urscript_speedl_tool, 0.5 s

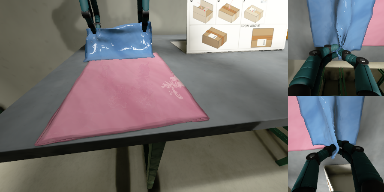R 1 46 450, 0 100 1, -11 -1 99, 0, tips 0 -7 145, 12 4 146, -12 5 146. L -176 49 430, -1 100 0, 11 0 -99, 0, tips 0 12 145, 12 -2 146, -12 -1 146. Base. Head -7 40. Camera 128, 0 65 76, 100 0 0

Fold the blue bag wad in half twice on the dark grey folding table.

speedl(in_tool([0.001, -0.014, -0.085, 0.00, 0.00, 0.00]), a=5) # right
rq_move(255) # right
set_thumb([0.000, 0.000, 0.000]) # right
set_index([0.000, 0.000, 0.000]) # right
set_middle([0.000, 0.000, 0.000]) # right
speedl(in_tool([-0.001, 0.012, -0.087, 0.00, 0.00, 0.00]), a=5) # left
rq_move(255) # left
set_thumb([0.000, 0.000, 0.000]) # left
set_index([0.000, 0.000, 0.000]) # left
set_middle([0.000, 0.000, 0.000]) # left
set_base([0.000, 0.000, 0.000])
set_head([0.00, 0.00])
